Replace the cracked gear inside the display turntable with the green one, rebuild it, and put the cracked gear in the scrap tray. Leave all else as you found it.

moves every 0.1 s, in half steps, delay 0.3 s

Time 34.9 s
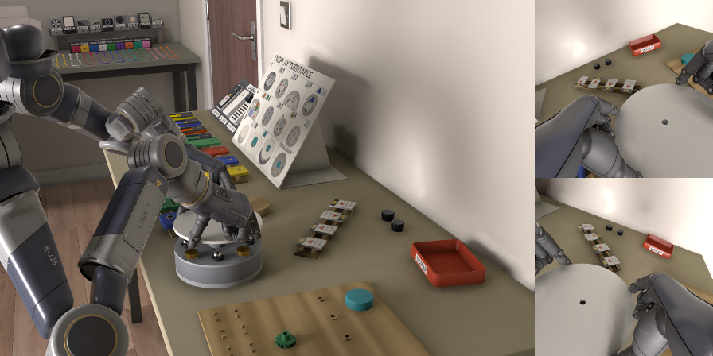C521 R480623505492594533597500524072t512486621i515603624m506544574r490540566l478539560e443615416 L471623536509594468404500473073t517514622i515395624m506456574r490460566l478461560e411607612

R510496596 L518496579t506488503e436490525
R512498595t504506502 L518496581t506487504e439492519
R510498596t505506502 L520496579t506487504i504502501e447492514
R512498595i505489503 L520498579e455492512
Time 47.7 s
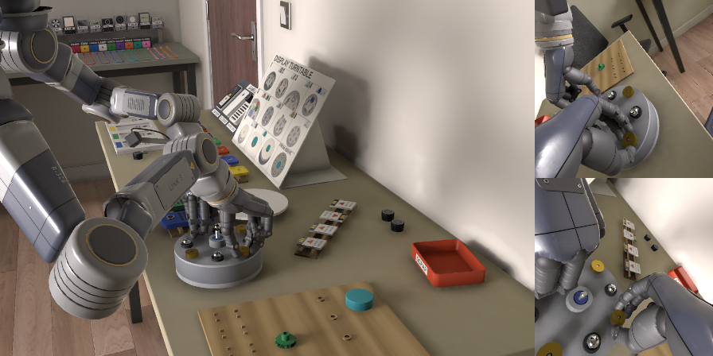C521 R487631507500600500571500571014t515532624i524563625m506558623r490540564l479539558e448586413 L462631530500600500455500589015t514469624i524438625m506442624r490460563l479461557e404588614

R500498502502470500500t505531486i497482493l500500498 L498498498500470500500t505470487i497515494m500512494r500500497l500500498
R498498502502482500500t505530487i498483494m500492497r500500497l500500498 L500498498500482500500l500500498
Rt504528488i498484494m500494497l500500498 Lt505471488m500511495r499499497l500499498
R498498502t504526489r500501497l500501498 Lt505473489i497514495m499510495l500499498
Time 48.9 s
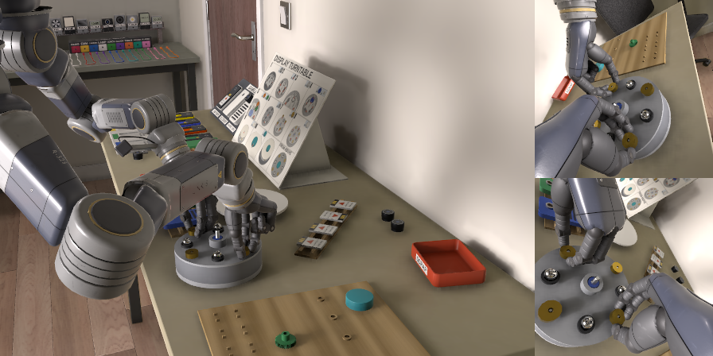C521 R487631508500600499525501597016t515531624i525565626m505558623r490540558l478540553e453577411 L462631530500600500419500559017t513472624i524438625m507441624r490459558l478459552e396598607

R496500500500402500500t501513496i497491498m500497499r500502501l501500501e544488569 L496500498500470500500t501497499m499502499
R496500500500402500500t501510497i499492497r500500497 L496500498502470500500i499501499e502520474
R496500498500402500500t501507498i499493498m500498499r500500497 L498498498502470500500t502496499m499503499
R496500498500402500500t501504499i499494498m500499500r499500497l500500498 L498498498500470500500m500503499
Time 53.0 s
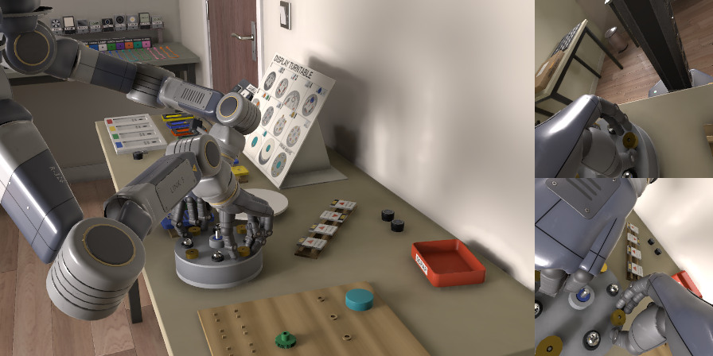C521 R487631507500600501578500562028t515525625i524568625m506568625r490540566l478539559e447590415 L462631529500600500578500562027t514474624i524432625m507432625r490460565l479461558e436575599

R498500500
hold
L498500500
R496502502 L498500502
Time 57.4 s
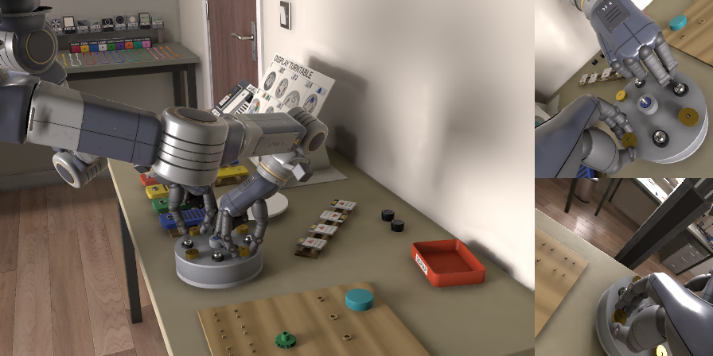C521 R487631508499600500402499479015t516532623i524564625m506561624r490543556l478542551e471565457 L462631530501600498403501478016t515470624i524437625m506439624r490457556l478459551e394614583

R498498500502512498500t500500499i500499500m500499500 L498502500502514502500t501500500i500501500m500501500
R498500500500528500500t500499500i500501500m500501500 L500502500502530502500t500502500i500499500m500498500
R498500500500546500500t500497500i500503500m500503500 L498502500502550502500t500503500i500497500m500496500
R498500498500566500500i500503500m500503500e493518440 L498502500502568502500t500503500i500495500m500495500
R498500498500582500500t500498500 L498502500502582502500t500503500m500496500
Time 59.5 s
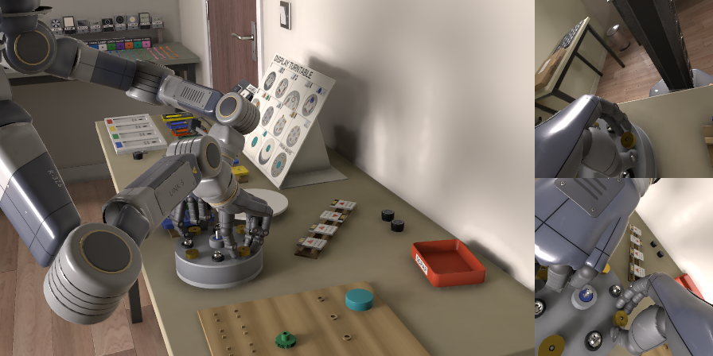C521 R486631508500600501577500564024t516528624i524568625m507566625r490542557l478542552e445592415 L462631530500600500577500564028t515475625i524432626m506433625r490460563l478461557e435574600

Rt500499500l501498503
Rm500501500r500500502
Rl500500502
Rr500498505l500500505 Lt500498500i500502500m500501500r500500503l500500502
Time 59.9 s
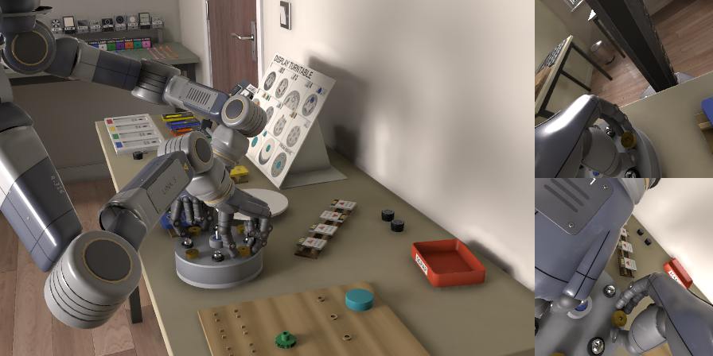C521 R487631508500600500581500559025t515527624i524567625m507567625r490542561l479539555e445593417 L462631530500600500581500559027t515475625i524432626m506433625r491460563l479461557e437574599

Rt500503500i500495500m500496500 Lt500494500i500506500m500505500
R498500500500498500500 L498500500500498500500e502494502
Rt500503501i500495500m500496501 Lt500498500i500502500m500501500
R498500500500498500500t500499500i499500500m500501500 L500500500500498498500t501492497i499505498m500503498r499500499l500500499
R500500500500494498500t500506498i499498499m499499499r500500499l501500499 L500500500500494498500t501485495i499508497m500506497r500500497l500500497
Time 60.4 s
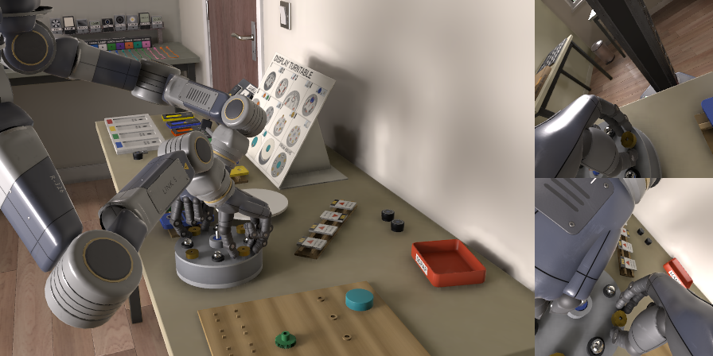C521 R487631508500600500581500559023t515527624i524565625m507566625r490540565l478539559e445593417 L462631530500600500581500559022t515472625i524435626m506435625r491460566l479461559e437573599

R500500500500486498500t501513496i499495498m499496498r500500497l501500497 L498500500500486500500t501485495i499509497
R498500500500464500500t502519494i499492497m499492497 L498500500500464500500t501483495i498510497m500507498r500500497
R500500500500434500500t501517495m500494498r500500497 L498498500500434500500i498511497r500500497l501499498e449518542
R500500500500416500500t501517495i499491497m500495498r500500497l501500497 L498498502500416500500t503483494m500507497l501499498
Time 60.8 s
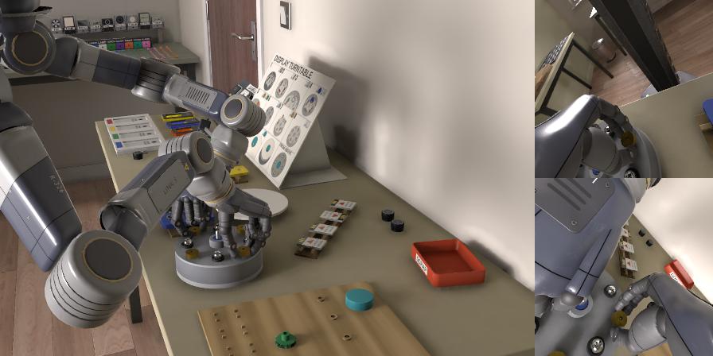C521 R487631508500600500578500562019t515529624i523563625m506564624r490540565l479539559e445592416 L462631530500600500578500562016t515468624i524437625m506437624r490460564l479461558e436574600

R500500500500412500500 L500500502500412500500r500500497l501499498e425522546
R502500500500412500500r500500497e533464511 L500500502500414498500t502486495i498509497m499506497r500500497l500500498
R502498502502410500500r500501497l500500498 L498500502500412498500t502487496i498508497m499505498l500500498
R500498502502408500500 L498500502500408500500t501488497r500499497l500500498
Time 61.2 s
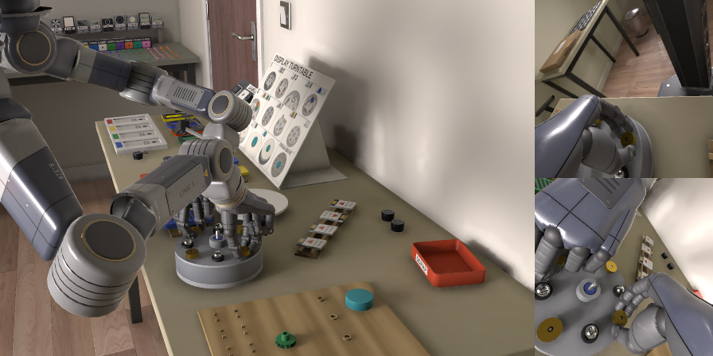C521 R487631508500600499539501592015t516531623i524562624m506561624r490540561l479539556e451580411 L462631530500600500538500592015t515468624i524437625m506438624r490460561l479460555e422578610

R500498502502406500500i498490497m500495498r500501497l500501498 L498500502500406500500t502487496i499509497l500499498
R500498502500404500500e548478574 L498500502500406500500t502486496i499510497m500506498
R500498502500404500500 L498500500500406500500r499499499l500499499
R500498504500402500500r500501499l500501499 L498500500500404500500
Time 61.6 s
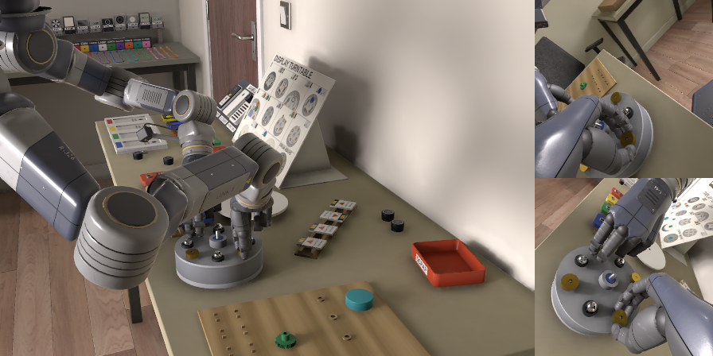C521 R487631508500600500473501596015t516531623i524562625m506561624r490541558l479539553e459578420 L462631530500600500472500596015t515468624i524437625m506438624r490459558l479460553e407583616

R498500502500400500500e540466603 L500500500500400500500i498508498m500505498r499499499
R498498502500398500500 L500500500502398500500t502487496r500499499
R498498502500402500500r499501499l500501499 L500500502502402500500t502487496m500504498
R498498502500410500500e513470589 L500500502502410500500t502488497i498507498m500503499
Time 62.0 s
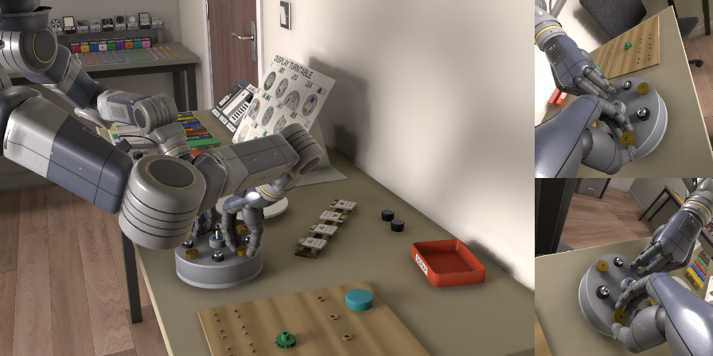C521 R487631508500600500416500554015t516532624i524563625m506561624r490541557l479540552e468571439 L462631530500600499416500554015t515468624i525438625m506439624r490458557l478458551e397598607

R498498502500432500500 L498500502502432500500t502489497i499506498r500499500
R498498502498466500500 L498500502502466500500m500502499
Lt502490497
R498498502500498500500 Li499505498
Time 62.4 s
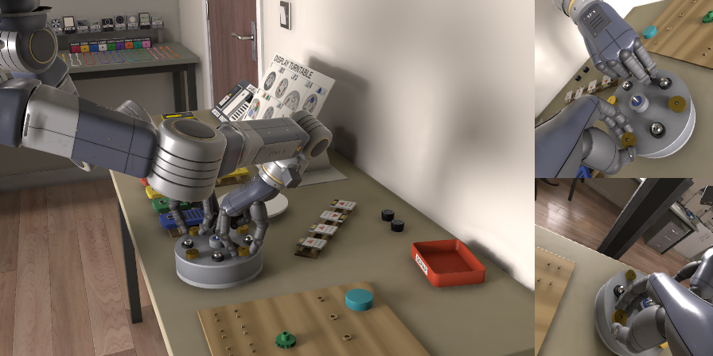C521 R487631508500600500401500488015t516532623i524563625m506561624r490542556l478542551e471566456 L462631530500600499401500488016t515469624i524438625m506439624r490458556l478458551e397612587

Lt501491497
L498500500t501489497
R498498500500504500500t500509498i499494499m500497499 L498500500502504500500t501494499i499503500m500501500
R498498500500510498500t500501500i500499500m500499500 L498500502502510500500t500499500i500501500m500501500
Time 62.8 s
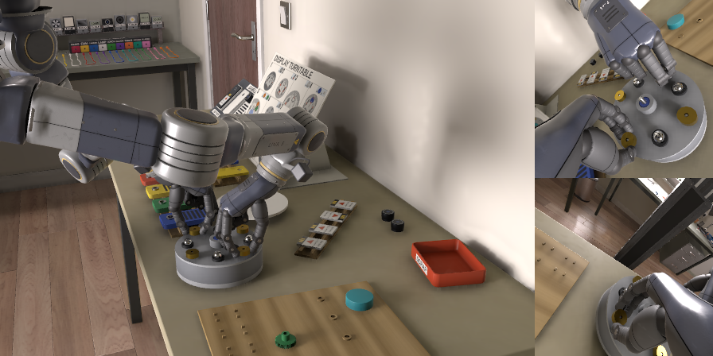C521 R487631508500600500402500479015t516532623i524563625m506561624r490542556l478542551e471565457 L462631530500600499402500479016t515469624i524438625m506439624r490457556l478458551e397612586

R498498500500526498500t500499500i500501500m500501500 L500498502500526500500t500502500i500499500m500499500
R498500500500546500500t500497500i500503500m500502500 L500500502500546502500t500503500i500498500m500497500
R498500500500564500500m500503500e496516446 L498500500500564500500t500503500i500496500m500495500
R498500500500580500500m500502500 L498500500500582500500m500497500
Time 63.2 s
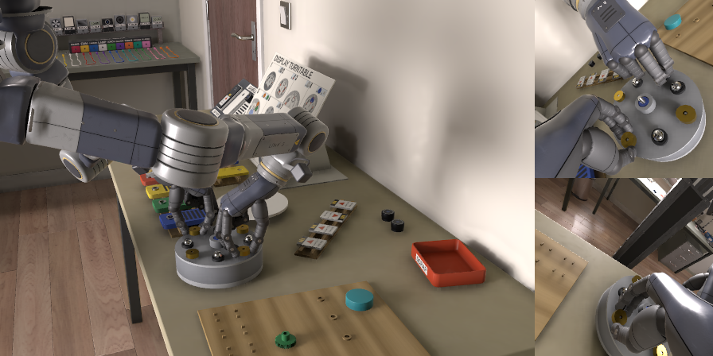C521 R487631508500600500401500485017t516531624i524564626m506562624r490542556l478542551e471566455 L462631530500600500401500485017t515470624i524437626m506438624r490457556l478458551e397611589

R498500496500590500500 L498500500500592500500
R498500496502592500500i500501500e473528408 L498500498500594500500i500498500r500500501l500500501
R500500496500592500500 L498500498500594502500
R500500496500592500500 L498500498498594502500
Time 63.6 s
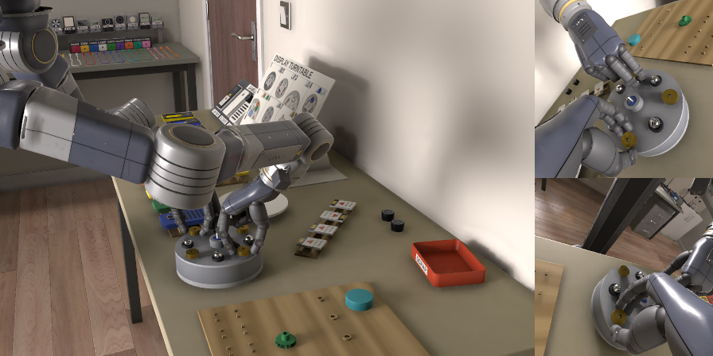C521 R487631509500600499407500537022t516528624i524566625m506565624r490542556l478542551e468571439 L462631531500600501407500536024t515473624i524434625m506434624r490457556l478458551e397599606

R498500498500594500500e456524423 L500500498498594500500i500499500e556430524
R498500498500594500500i500501500 L502500498498594500500
R498500498502590500500 L500500498498592500500
R498500498502586500500e468504456 L500500498498586500500
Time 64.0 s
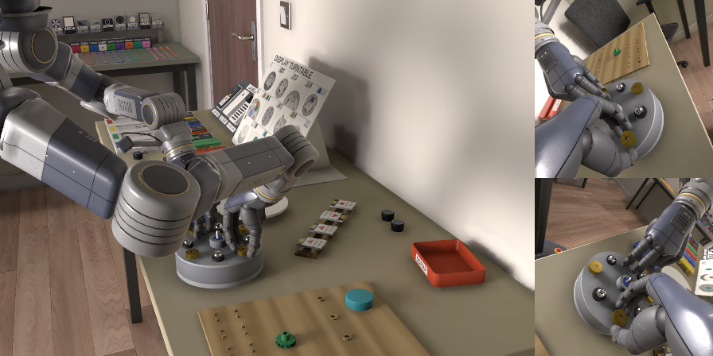C521 R487631508500600499453501588022t516528624i524566625m506565624r490542556l478542551e460577421 L462631531500600501452499588025t515474624i524432625m506434624r490457557l478458552e408580617

R496500500500582500500i500502500 L498500498500582500500
R496500500500580500500i500501500 L498500498500582500500m500499500r500501500l500501500
R496500500500582500500 L498500498500582500500r500501501l500501501
R498500498500582500500 L500500498500580500500t499501500r500500502e570478450
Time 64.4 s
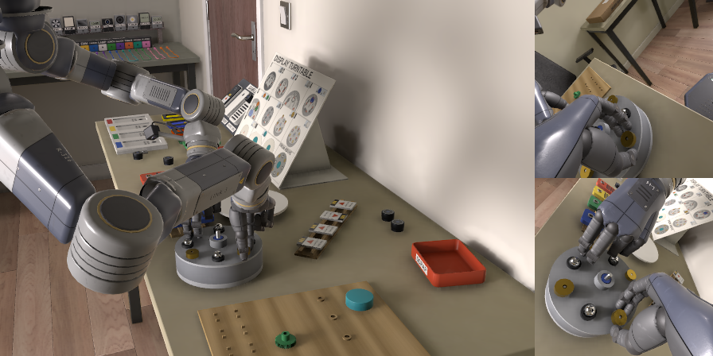C521 R487631508500600500517500598022t516528624i524567625m506565624r490542556l478542551e452578411 L462631530500600500517500599025t515474624i524432625m506434624r490457557l478458552e421576612

R500498498500578500500 L500500498500576500500r500500502l501500502
R502498500500554498500i500499500 L498498498500550500500l501500501
Rt500499500i500499500m500501500r500500503l500499503 L498498498500520500500r500501501
R500500500498504500500t500499500i500500501 Lm500499501r500500502l500500502
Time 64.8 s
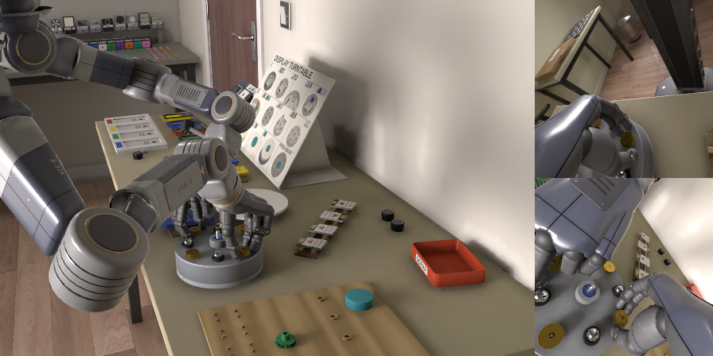C521 R486631508500600500570500571023t516528624i524568625m506565624r490542556l478542551e448588414 L462631530500600500571500571026t516474624i524432625m506434624r490458558l478459553e436572601

R498500498t500499500i500501500l501498502 L498500500r500500502
Rt499501500i500498500m500499501r500498508l501498507 Lt500497500i500502500m501501501r500502506l500502505
Rt499503501i500494500m500497501 Lt500495500i500505500m501504500r500502505
R498500500500498500500i500496500 L498500500500498500500t500495500m500505500
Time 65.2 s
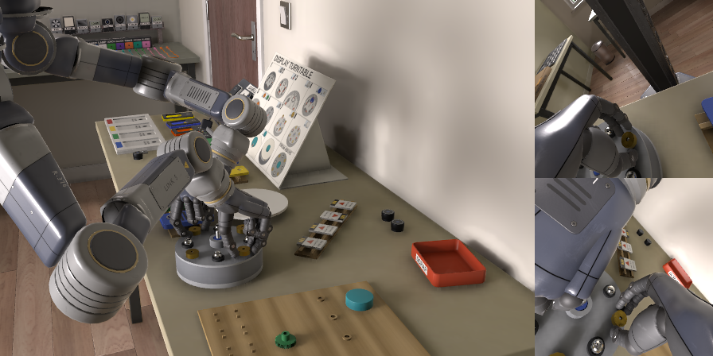C521 R487631508500600500581500559024t516527624i524567626m506566624r490542558l478541553e447590416 L462631530500600500581500559027t515474624i524432625m506433625r490458560l478459555e438572599

Rt500504500i500496500m500497500 Lt500498500i500502500m500501500
R500500500500498500500t501506498i499498499m500497499l500500499 L498500500500496498500t500495499i499502499m500502499
R500500500500492500500t501513496i499494498m500495498r500500497l501500497 L498500500500492498500t501488496i499505498m500505497r500500498l501499498
R500500500500484500500t501516495i499493497m500494497 L498500500500484500500t502481493i498509497m499509496r500500497
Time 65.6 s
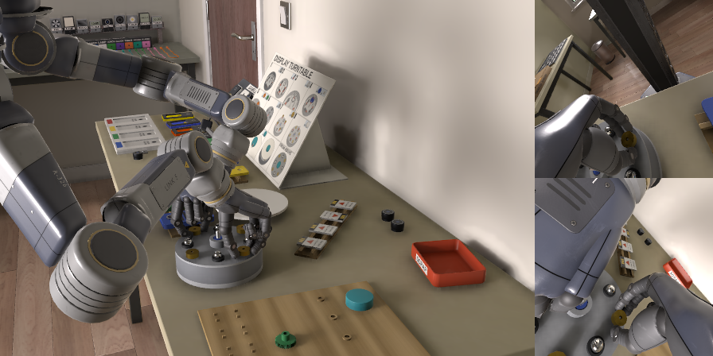C521 R487631508500600500580500559020t515528625i524563626m506563625r490540566l478539560e447590415 L462631530500600500580500559020t515471625i524436625m506436625r490460566l478461559e437572600

R498500500500458500500t501516495i499493498m500494497l501501497 L498498500500460500500t502482494l501499497e472506526
R498500500500430500500t501517495i499493498r500500497l501501497 L498498500500432500500r500500497
R498500502500418500500t501518494i499491497m499493497 L496498502500418500500i499509498r500500497l500500498e436518549
R498500502500420500500r500500497l500500498 L496498502500418500500t501488497i499506499m501504499l500500498
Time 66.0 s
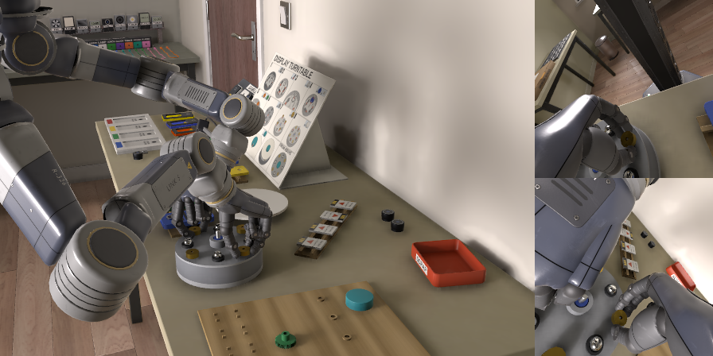C521 R487631508499600500574501567016t515530624i524562625m506561624r490540563l479539557e448586413 L463631530500600500574500568016t515468624i524437625m506438624r490460564l479460557e434573603

R500500502500420500500r500501497l500500498 L498498500500420500500t501487496i499507498r500500497l500500498e435512539
R500500502502416500500m500494498l500500498 L498498500500418500500t502484495i499507498m500506498l500499498
R498498502502412500500 L498500502500414500500t502485496r500499497l500499498
R498498502502410500500r500501498l500501498 L496500502500410500500l500499498e431540512
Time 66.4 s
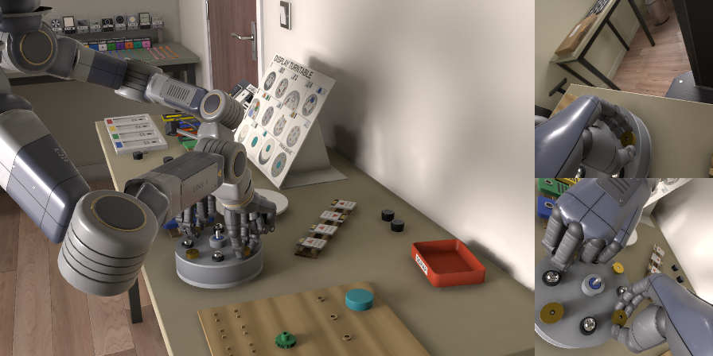C521 R487631508500600499524501597015t515531624i524562625m506561624r490540560l479540554e455575411 L462631530500600501523500597016t514469624i523437625m506438624r490460561l479460555e420577613

R498500502500406500500 L496500500500408500500t502484495i499508498l500499498e433558493
R498498502500404500500t500514496i498492498m500495498r500501498 L496500500500406500500t502485495r499499498
R498498502500400500500l500501499 L496500500500402500500t502486496i499507498m500505498
R496500500500398500500r500501499e540470605 L498500498502398500500t502487496r499499499
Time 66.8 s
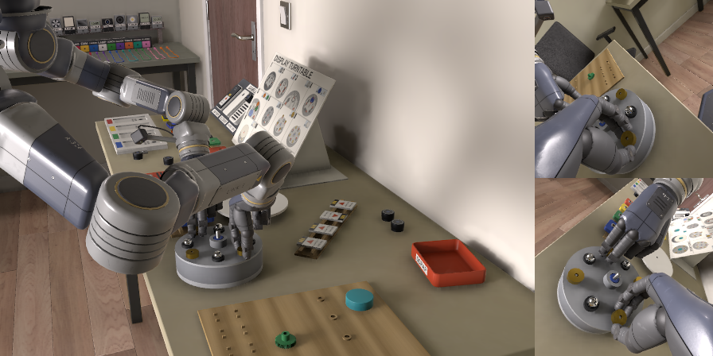C521 R487631508500600500459500591015t516531624i524562625m506561624r490541558l478540552e462574423 L462631530500600500459500591016t515468624i524437625m506438625r490459558l478459552e405584616

R496500500498396500500 L498500498502396500500t502488496i499506498r500498499
R498500500498400500500 L498500500502398500500t502488496m500504498
R498500500498408500500t499512497m500496499 L500500500502408500500i499505498
R498498500498428500500i499492498e503478568 L498500500502430500500t502487496
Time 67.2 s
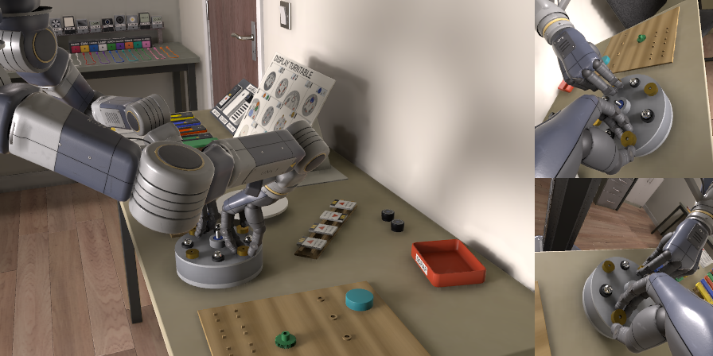C521 R487631508500600501408500539015t516531624i523563625m506561624r490542556l478541551e470568443 L462631530500600500408500539016t514469624i524437625m506438625r490458556l478458551e397602603

R496500498498462500500t498511497 L496500500502462500500t503484495i499505498m500504498
R496500498t498509497i499494498m500496498 Lt503483495i499506498m500506498
Rt498507498m500497499 Lt503482494i499507498
Rt499505499i500496499m500498499 Lt503481494i499509498m500507498
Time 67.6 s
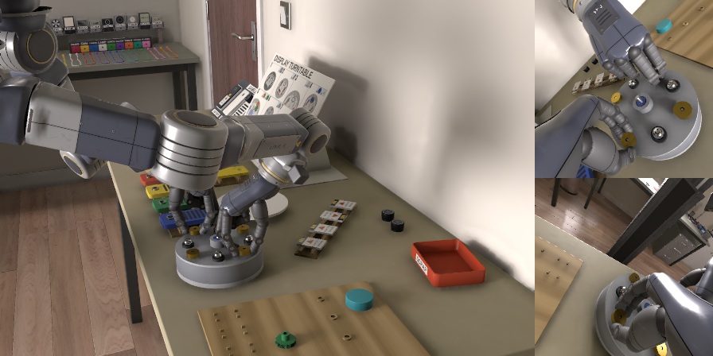C521 R487631509500600501402500481016t516532624i524563625m506561625r490543556l478542551e472564457 L462631530501600499402500481017t514469624i524437625m506438624r490457556l478458551e397612586

R498500500500502500500t499503499i500498499m500499499 L500500500502504502500t502489497i499505499m500504499
R498500500500510500500t500501500i500499500m500499500 L500500502502512502500t500498500i500501500m500501500
R500500500500524500500t500499500i500501500m500501500 L498500502502524502500t500501500i500498500m500498500
R500500500500544498500t500498500i500503500m500502500 L498500502502544502500t500502500i500497500m500497500
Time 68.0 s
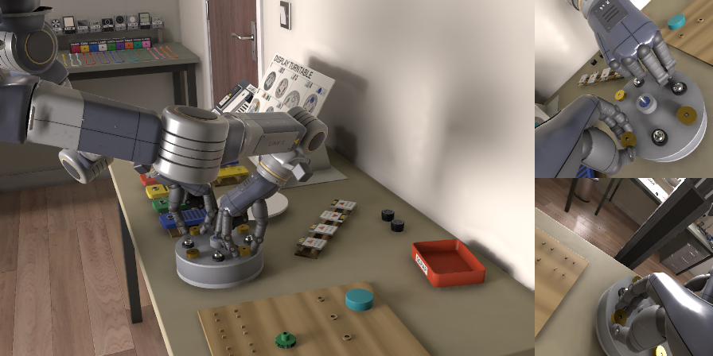C521 R487631509500600500402500479017t515530624i524563625m507562625r490543556l478542551e471564457 L462631530501600499402501479016t514469624i524437625m506438625r490457556l478458551e397612586

R500500498500562498500t500497500i499504500m500504500e496514444 L498502500502564502500t500502499i500496499m500496499
R498500498500578500500t500496500m500504500 L498502500500580500500i500498500
R498500498500588500500i499503500e483524413 L498502500500590500500t500502500m500498500r500501501l500501501
R498500496500592500500 L498502500500594502500i500499501m500498501r500501502l500500503
